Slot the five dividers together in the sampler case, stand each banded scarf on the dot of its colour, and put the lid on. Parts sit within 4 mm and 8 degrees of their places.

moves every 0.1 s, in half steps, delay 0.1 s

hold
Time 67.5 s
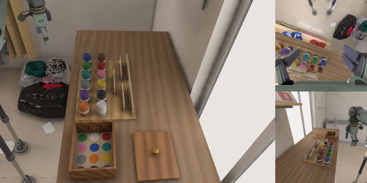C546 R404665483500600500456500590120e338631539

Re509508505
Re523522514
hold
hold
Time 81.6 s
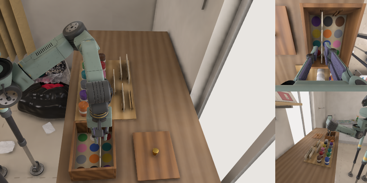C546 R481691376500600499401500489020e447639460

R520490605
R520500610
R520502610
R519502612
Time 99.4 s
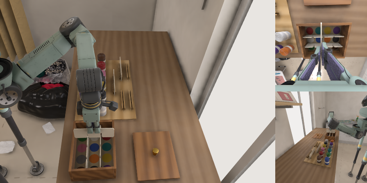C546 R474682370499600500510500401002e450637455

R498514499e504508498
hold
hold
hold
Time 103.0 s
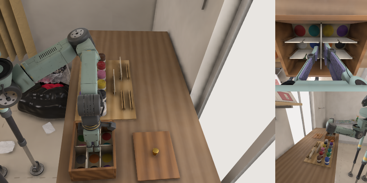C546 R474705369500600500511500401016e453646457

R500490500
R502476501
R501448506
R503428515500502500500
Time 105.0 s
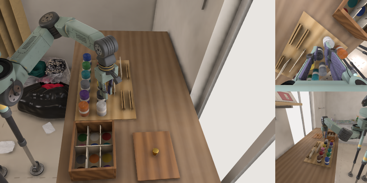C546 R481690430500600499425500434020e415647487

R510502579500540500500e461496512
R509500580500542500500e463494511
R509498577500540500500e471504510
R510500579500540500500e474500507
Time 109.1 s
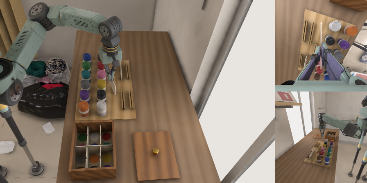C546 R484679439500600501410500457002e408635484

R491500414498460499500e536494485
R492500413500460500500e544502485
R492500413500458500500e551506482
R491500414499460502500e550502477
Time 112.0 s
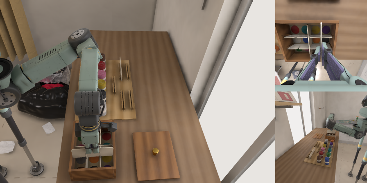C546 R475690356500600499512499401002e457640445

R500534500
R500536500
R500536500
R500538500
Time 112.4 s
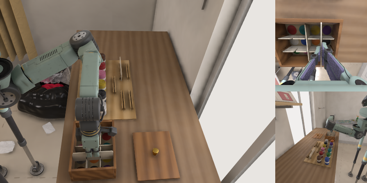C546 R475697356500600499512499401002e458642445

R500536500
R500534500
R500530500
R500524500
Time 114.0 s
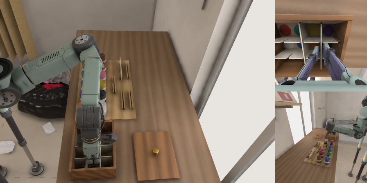C546 R475705356500600499512499401016e459646446

R500496500500500500504
R500488500
R502470501
R502442504
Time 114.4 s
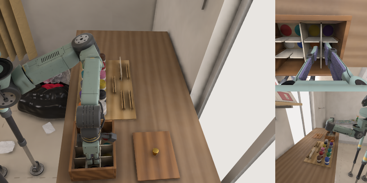C546 R475703356500600499512499401020e459644446

R503430518500502500500
R506442549500506500500
R510462579500514500500
R512484598502524501500
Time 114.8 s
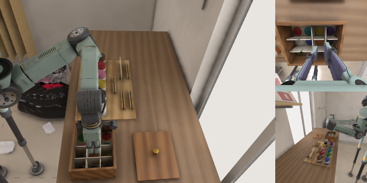C546 R477690366500600499507499400020e453641453

R513496607502532501500e456536578
R513502610502538501500e455544577
R514502608500540500500e444528571
R514502608501540498500e431502565
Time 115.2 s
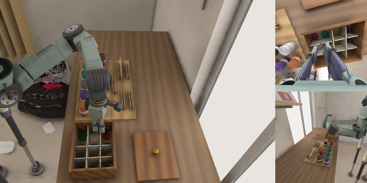C546 R479690388500600499481499402020e443648469

R513500610503540500500e427496559
R514500608502538501500e427490551
R514500608500538500500e433506546
R514500605501540498500e434500539
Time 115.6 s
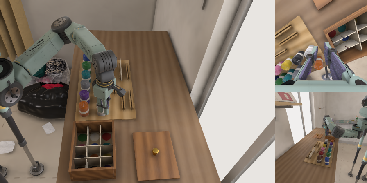C546 R482690411500600499455499411020e427648481

R513500607503540500500e439500533
R514500608503540500500e441498527
R514500605500538500500e447494521
R515500611500540500500e449500520
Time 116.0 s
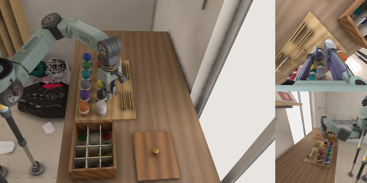C546 R485690433500600499432499427020e415648487

R513500610501540498500e458504517
R513502607501540498500e460494511
R514500605503540500500e470498509
R514498608503540500500e480510509
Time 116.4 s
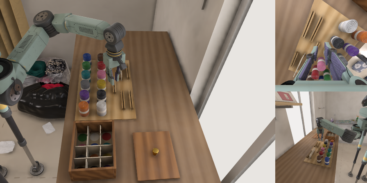C546 R488690457500600500413500450020e406648490

R514500605500540500500e485506506
R515502611500540500500e483490502
R514500608501538498500e490492500
R514500605501534498500
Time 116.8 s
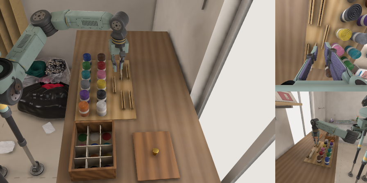C546 R491690479500600499403499476020e404648491

R513506597503526500500
R511518577503516500500
R508528550501508498500
R505528522
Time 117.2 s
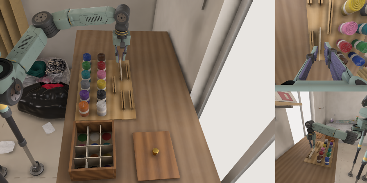C546 R493693496500600499401500489020e405651491

R502520507
R501510498
hold
hold
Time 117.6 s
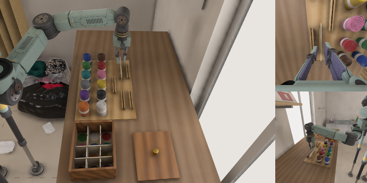C546 R493696497500600500401500489020e405652492

R500500500
R500506500
R500518500502500501500
R501530498
R501538498
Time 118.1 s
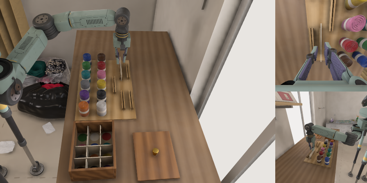C546 R493698497500600500401500489020e405654492

R502538501
R500528500
R500516500500500500480
R500506500
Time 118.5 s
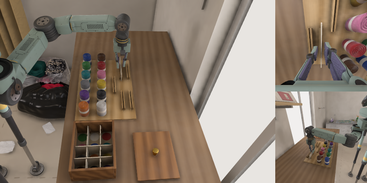C546 R494705496499600500401499489020e405657493

hold
R500502500
hold
hold
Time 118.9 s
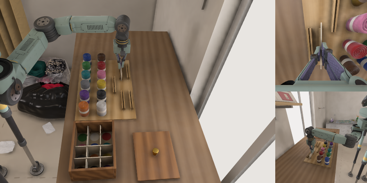C546 R494706497500600500401500489003e404657493

hold
hold
R500488500
R500472500
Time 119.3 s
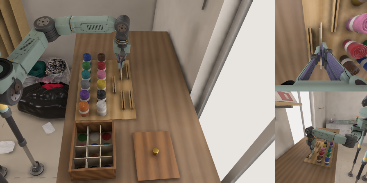C546 R494706497499600500401499489002e404657493

R500444500
R500422497
R499408489
R495412475
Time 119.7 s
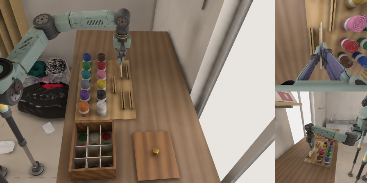C546 R494695497500600500401500489002e405652491

R491428454500494500500
R488450433500488500500
R485472418500478500500
R485490412499468502500
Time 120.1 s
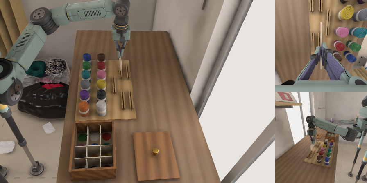C546 R492679485500600501401500483002e404642489

R483498413497462500500
R485500415497460500500
R485500418498462499500
R485500415500462500500
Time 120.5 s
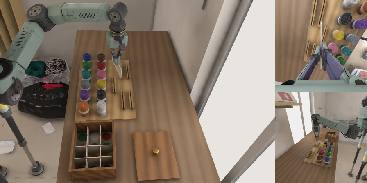C546 R488679467500600501409500458002e403638487

R485500415499462502500
R484500416497462500500
R485502415497460500500e515494494
R485500415500460500500e522500495
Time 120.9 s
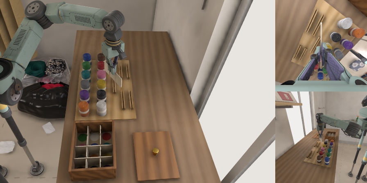C546 R485679450500600501424500434002e404634485

R487500416500462500500e528498492
R484500416500462500500e530502491
R484500416497462500500e529496487
R487500416497462500500e534496484
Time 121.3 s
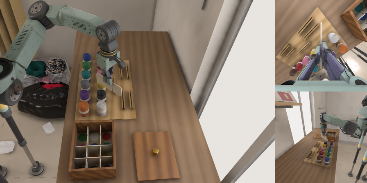C546 R482679432500600501445501416002e410634483

R487500416499460502500e541498482
R485500418500462500500e545504483
R484500416500462500500e548502480
R485500418498462499500e550504477
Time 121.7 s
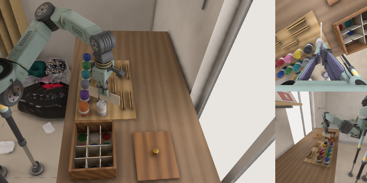C546 R478679414500600501471501404002e420633479

R485500418498462499500e551502473
R487500416500462500500e557504466
R483500411499464502500e560500459
R483502411499468502500e560502456
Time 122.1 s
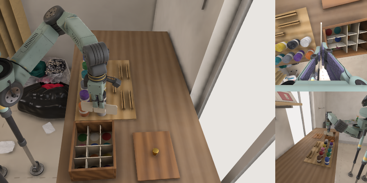C546 R475679397500600501498501400002e431634471

R486512426498478499500e555512462
R489524444e544516469
R496526471499496502500
R499522489
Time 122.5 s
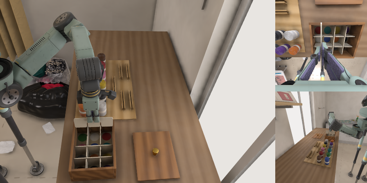C546 R472682382500600500511500401002e440635465

R501514498
hold
hold
R499498502
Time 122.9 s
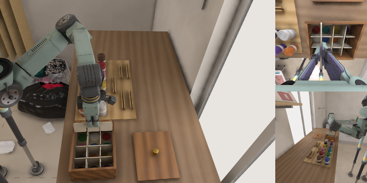C546 R473684382499600500511500401002e441636465

R499500502
R499506502498502499500
R498512499
R500520500
R500528500501500498500
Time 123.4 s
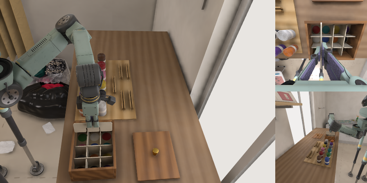C546 R472686382500600499511499401002e440637466

R500534500
R500536500
R500534500
R500534500
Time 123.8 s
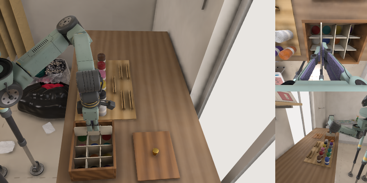C546 R472693382501600500511500401002e441640467

R500536500
R500536500
R500536500
R500534500
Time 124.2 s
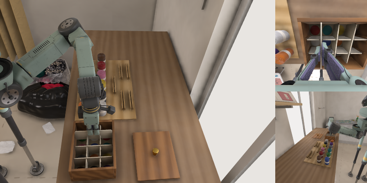C546 R472700382501600500511500401002e442642467

R500528500
R500522500
R500516500
R500510500
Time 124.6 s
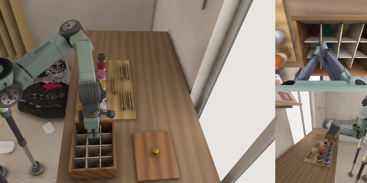C546 R472705382500600500511500401002e443644467

R500508500
hold
hold
R500500500500500500500
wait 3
